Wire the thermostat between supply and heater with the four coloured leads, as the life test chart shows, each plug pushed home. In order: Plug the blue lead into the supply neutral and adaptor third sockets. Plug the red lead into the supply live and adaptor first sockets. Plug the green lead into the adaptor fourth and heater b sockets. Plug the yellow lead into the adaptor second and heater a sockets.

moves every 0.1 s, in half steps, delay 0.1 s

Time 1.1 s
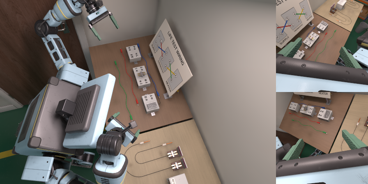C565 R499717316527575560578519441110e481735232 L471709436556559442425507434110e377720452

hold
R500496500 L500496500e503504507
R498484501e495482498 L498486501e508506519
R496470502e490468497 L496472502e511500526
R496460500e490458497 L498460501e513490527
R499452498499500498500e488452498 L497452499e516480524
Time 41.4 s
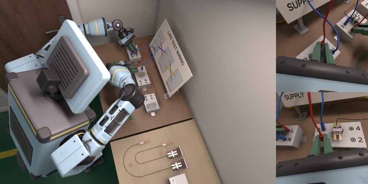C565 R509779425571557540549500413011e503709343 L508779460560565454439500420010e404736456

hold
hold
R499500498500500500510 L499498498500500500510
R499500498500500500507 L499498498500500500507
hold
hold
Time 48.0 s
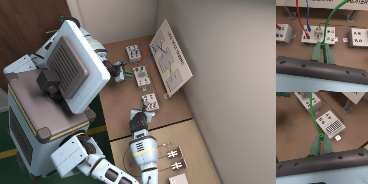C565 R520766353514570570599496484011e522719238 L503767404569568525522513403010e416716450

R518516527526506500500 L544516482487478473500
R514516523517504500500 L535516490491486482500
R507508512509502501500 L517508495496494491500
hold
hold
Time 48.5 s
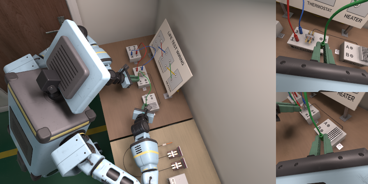C565 R523769358516557581598500480011e522724238 L512770401576557530537500407010e424726445

hold
hold
hold
hold
R503502523 L519500510
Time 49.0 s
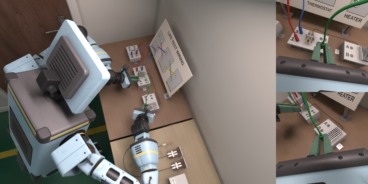C565 R523769358517557581598500480011e522724238 L512770401576557530537500407010e424726445

R507504545 L539502516
R511506558502500499500 L551504520
R511508558 L551506520e516498487
R506512541502500499500e518504544 L536512514501500502500
R502518521e510504524 L520518507
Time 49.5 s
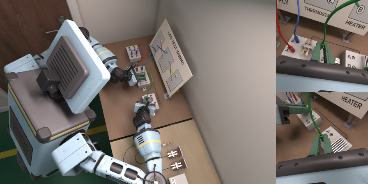C565 R525771371516556581598500480011e528724249 L523771405576557530537500407010e427726443

R501518508 L508516503
R501516502 L500516500
R502514499 L499514498
R500516500 L500516500
R500514500 L500516500
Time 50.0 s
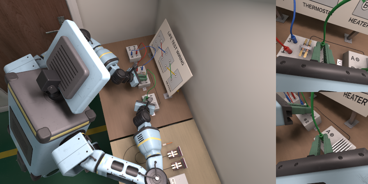C565 R525775372517556581598500480011e529726253 L524776406576558530537500407010e428729441

R500514500 L500514500
R500512500 L499512498498500501500
hold
hold
hold
R500514500 L499512498
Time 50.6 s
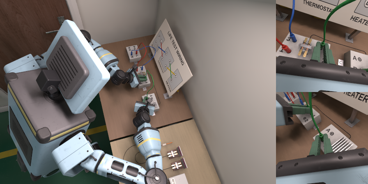C565 R525777372517555582598500480011e529728253 L524778406576557531537500407010e428730441

R500522500 L499522498
R502528499 L499528498
R502534499 L500532500
R503538501 L500534500
R502532499 L499532498
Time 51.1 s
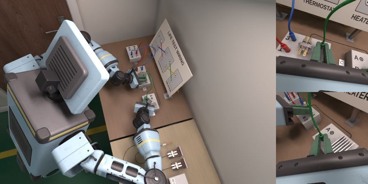C565 R525779373517553583598499480011e529730253 L524779406577555531537500407010e428732441

R502534499
L499534498
hold
hold
R502516499 L499516498
R502500499e504478509 L499500498
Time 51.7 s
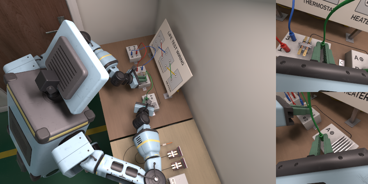C565 R525779373517552583598499480011e529731253 L524779406578554531537500407010e428733441

R502496499 L499496498
hold
hold
hold
hold
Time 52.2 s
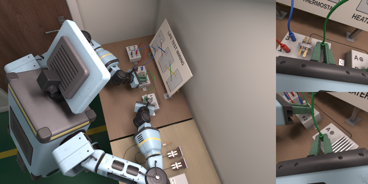C565 R525779373516556581598500480011e529728254 L525779406576558530537500407010e428732441

hold
R499500498500500500500 L499498498
hold
hold
hold
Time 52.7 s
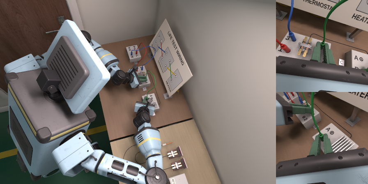C565 R525779373516556581598500480011e529728254 L525779406576558530537500407010e428732441

L500500500
R500500500
hold
hold
R500500500500500500510 L500500500500500500510
R500500500500500500506 L500500500500500500508
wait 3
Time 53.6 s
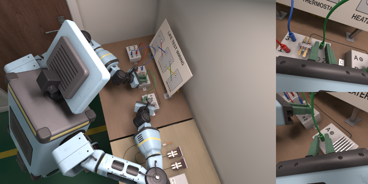C565 R525779373516556581598500480017e529728254 L525779406576558530537500407018e428732441

R497488488 L487490495
R495470472 L469476487500500500503
R503456454502496495500 L446464490501504502500
R517450437504490490500 L424460505501510508500
R528454437504486488500 L424466520501512513500e437458547
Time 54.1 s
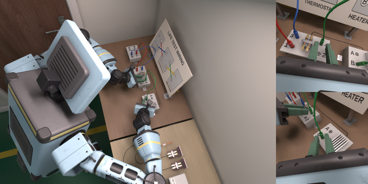C565 R525773367516555582598499481017e526725246 L518774404576558529536501407021e425729444

R531468449504484488500 L440480529501514513500e439464540
R533478459504486488500e469484456 L453490532501514513500e441472535
R532480463504486488500 L455492533499514513500e439476531
R539484469504486488500 L452490535499514513500e438480527
R549494478504488488500 L449488538501514513500e434476525
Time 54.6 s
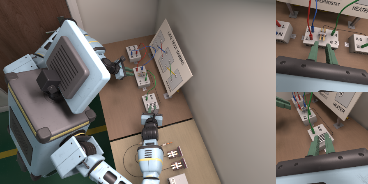C565 R534764353511550586599488494017e516721230 L501768412572566520523504403021e408720455

R558498483503488486500 L447490539502516514500
R565500491503488486500 L444488542500518515500
R580516506505490485500 L428486551501520519500
R596528524505492485500e535522548 L413480561501524523503e393472513
R600536535503494486500e540534561 L406480566502528525500e388478507
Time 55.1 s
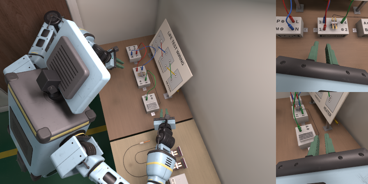C565 R552764350508546589597475504017e517723231 L485765423564576510506507400021e386715461

R595540541502496488500e541536570 L406480566502530525500e395490502
R579540550501496493500e537534576 L405478569502528525500
R561542555e530534574 L405480569500528526500
R540538557500500500500e524528570 L405478569500528526500
R523538557500500504500e522524569 L404480567502528525500
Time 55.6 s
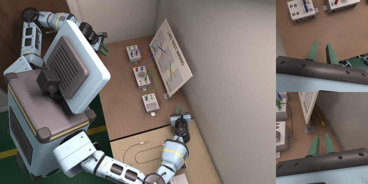C565 R575774362507543590594468507017e528732250 L459758442547588496478507403024e358712461

R513532557499500507500 L409480563502528525500
R507530553498500505500 L418482557501524523500
R504526546498500505500 L436486545501518519500
R502522536498500505500 L455490533501514513500
R502512521 L477496518
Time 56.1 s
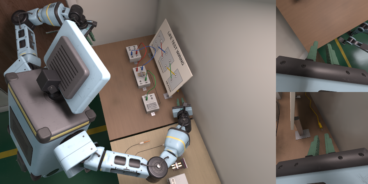C565 R579784377505544590596473508017e532738267 L436753457526596488455501411024e346714458

L493500505502502504500
hold
hold
R500504515
R500508532
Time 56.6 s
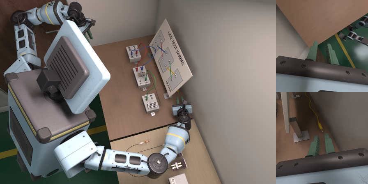C565 R579785379504545589596474508017e532739270 L433753459523597487452500412024e346714458

R501510539497500499500
R502510536
R502510532
R501512528 L500500500
R501510523
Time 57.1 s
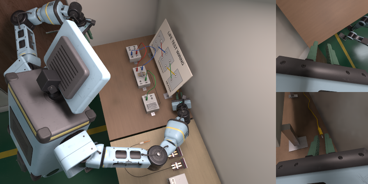C565 R579788389504546589596474509017e532741280 L433753460523597487452500412024e346714458

R501510519
R502512510
R501512502500500500483
hold
hold
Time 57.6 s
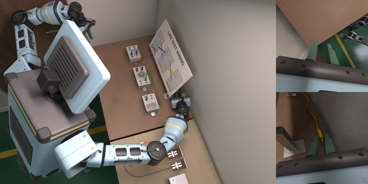C565 R579790393504546589596474509016e532743285 L433753460523597487452500412024e346714458

hold
R499498498
R499488481
R498474462
R499464440
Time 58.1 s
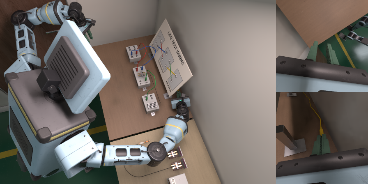C565 R579790391505546589596474509002e532742282 L433753460523597487452500412024e346714458

R500456426
R507434426
R512414428
R514404429499500503500e490444439
R517400430e490448448
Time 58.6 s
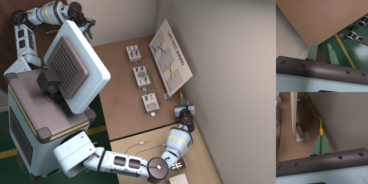C565 R581774372505546589596474508002e532732263 L433753460523597487452500412024e346714458

R516400433501498502500e484454450
R511400433500498504500
R503396434500500504500
R493396436498500505500
R480396441497500510500
